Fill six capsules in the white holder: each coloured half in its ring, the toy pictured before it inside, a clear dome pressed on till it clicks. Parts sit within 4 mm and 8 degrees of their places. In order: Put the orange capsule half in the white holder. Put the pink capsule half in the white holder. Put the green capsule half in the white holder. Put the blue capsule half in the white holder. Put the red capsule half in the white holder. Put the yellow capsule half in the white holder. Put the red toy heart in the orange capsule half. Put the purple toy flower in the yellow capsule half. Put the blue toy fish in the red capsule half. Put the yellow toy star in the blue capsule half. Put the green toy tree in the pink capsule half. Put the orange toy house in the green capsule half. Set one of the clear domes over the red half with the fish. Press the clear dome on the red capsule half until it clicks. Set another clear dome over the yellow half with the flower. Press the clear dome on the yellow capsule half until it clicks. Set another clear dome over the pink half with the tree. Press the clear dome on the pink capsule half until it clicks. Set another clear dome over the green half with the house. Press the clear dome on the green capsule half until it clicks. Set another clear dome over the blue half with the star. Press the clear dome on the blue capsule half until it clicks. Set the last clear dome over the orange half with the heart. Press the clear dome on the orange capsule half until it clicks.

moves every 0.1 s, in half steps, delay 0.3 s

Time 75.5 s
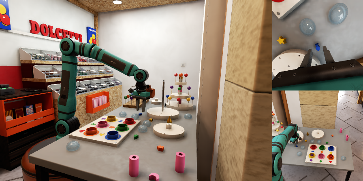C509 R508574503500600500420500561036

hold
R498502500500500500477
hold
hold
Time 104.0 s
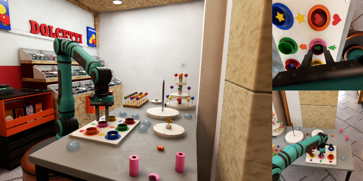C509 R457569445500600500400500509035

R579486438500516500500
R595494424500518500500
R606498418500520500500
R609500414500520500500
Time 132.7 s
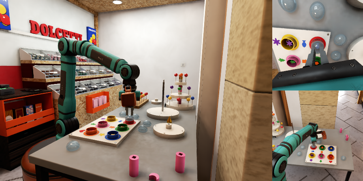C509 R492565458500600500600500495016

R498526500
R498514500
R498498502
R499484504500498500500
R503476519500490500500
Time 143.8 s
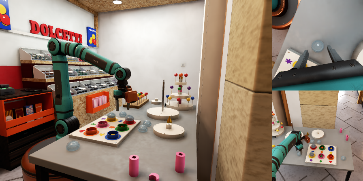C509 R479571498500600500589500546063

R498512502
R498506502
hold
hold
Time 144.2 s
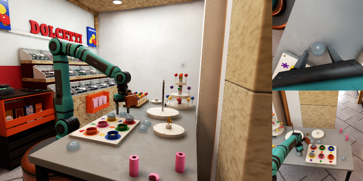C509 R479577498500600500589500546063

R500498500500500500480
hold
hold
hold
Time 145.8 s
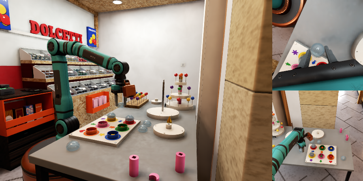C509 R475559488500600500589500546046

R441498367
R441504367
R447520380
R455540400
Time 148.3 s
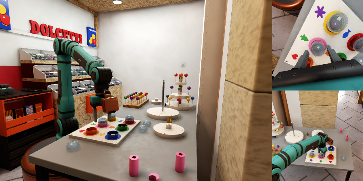C509 R457569446500600500589500546060

R500476502
R498468502
R498468502500500500460
R500474502500500500460
R500482502500500500460
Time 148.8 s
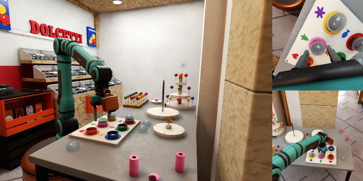C509 R457567446500600500589500546060

R500490502500500500481
hold
hold
hold
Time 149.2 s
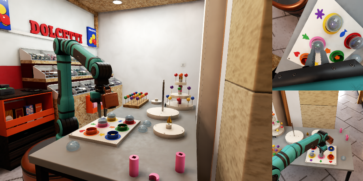C509 R457564446500600500589500546016

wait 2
R500506502
R500514502
R500524502
R500528502
R500532502
R500538500
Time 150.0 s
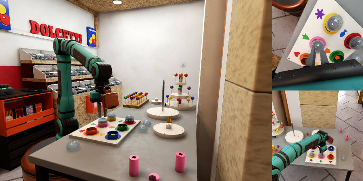C509 R458565446500600500589500546016

R498540500
R500536500
R500526502
R500514502
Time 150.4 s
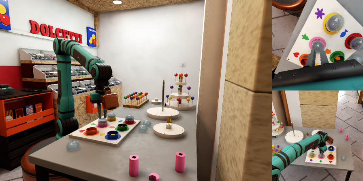C509 R457566446500600500589500546016

R500498502
R506480503
R525470506500498500500
R553462513500496500500
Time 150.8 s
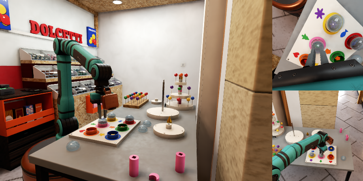C509 R458565446500600500589500546016

R588466520500492500500
R617476525500490500540
R635486528500488498540
R645490530500488498540
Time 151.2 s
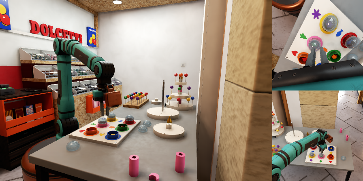C509 R462562447500600500588500547016

R647492530500486498523
R647494530500486498500
R647498530500488498500
R643506529500488498500
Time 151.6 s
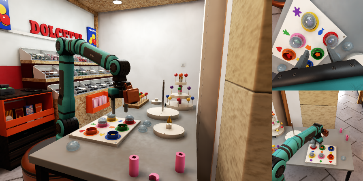C509 R482560451500600500585500552064

R625524526500490500500
R600544520500492500500
R563550512
R533544507500496498500
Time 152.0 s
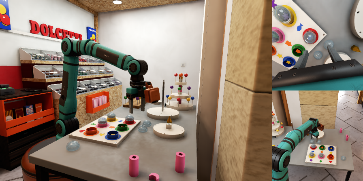C509 R505560455500600500582500558064

R513528504
R504514503
hold
hold
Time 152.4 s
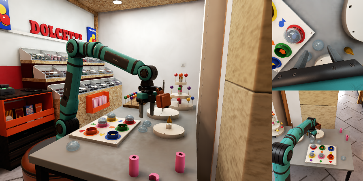C509 R515568457500600500580500561064

hold
R498506500
R498516500
R498530498
R496540497
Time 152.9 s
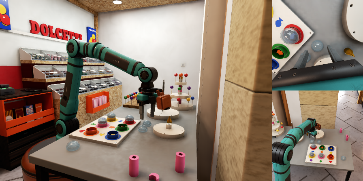C509 R516568457500600500579500561064

R496540497
R498532500
R498520500
R498512502
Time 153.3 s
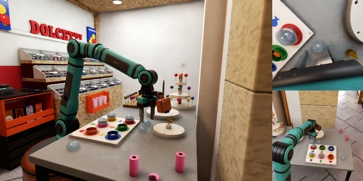C509 R516574457500600500579500561064

hold
hold
hold
R498498500500500500479
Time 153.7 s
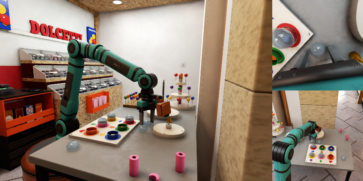C509 R516577457500600500579500561064

hold
hold
hold
R500492500
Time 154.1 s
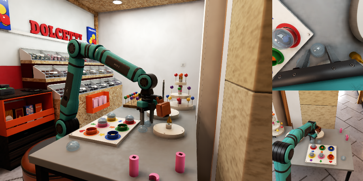C509 R516577457500600500579500561047

R500482500
R496460499
R490434496
R478414488
R461402477
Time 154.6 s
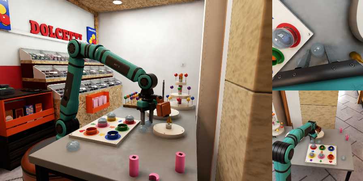C509 R516576456500600500579500561046

R435416461
R412442445
R392468432
R380492426
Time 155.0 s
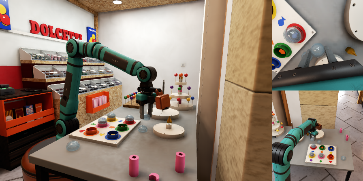C509 R512564455500600500579500561046

R382508428
R393524436
R417532450
R447536467
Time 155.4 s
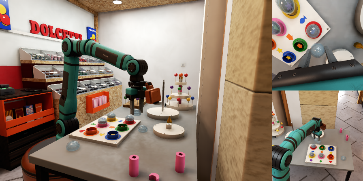C509 R499559446500600500579500561046

R470528483
R487518494
hold
hold
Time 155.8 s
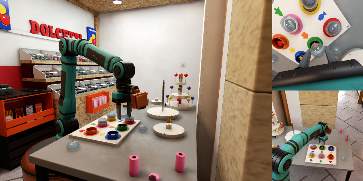C509 R484564437500600500579499561046

hold
hold
R500502502
R502508502
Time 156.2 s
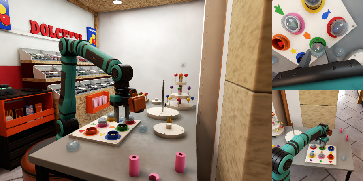C509 R484566436500600500579500561046

R502514502
R502516500
R500512502
R498508502
hold
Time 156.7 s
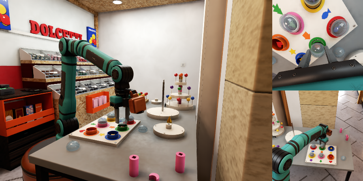C509 R484568436500600500579500561046

R498500500500500500514
R500498500
hold
hold
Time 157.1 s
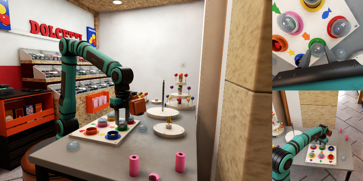C509 R484569436500600500579500561052

R500496502
R498488502
R498476502
R498468502
R498466502500500500460
